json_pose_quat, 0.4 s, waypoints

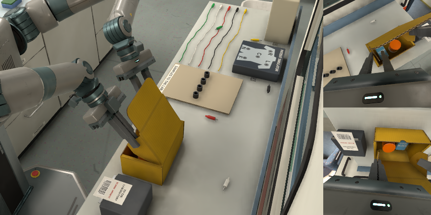R 602 -96 153, 61 -9 -78, 20 98 5, 2. L 610 74 154, 50 -28 -82, -49 -87 0, 30. Base. Camera 849 -760 956, -18 71 -69, 97 25 0
{"right": {"position": [0.602, -0.096, 0.153], "rotation": [0.328, 0.104, 0.939, -0.009], "gripper": 0.002}, "left": {"position": [0.610, 0.074, 0.154], "rotation": [0.075, 0.923, -0.241, 0.291], "gripper": 0.030}, "base": [0.000, 0.000, 0.000]}

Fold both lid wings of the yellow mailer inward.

{"right": {"position": [0.601, -0.095, 0.152], "rotation": [0.326, 0.101, 0.940, -0.010], "gripper": 0.004}, "left": {"position": [0.596, 0.129, 0.208], "rotation": [0.075, 0.917, -0.244, 0.306]}}
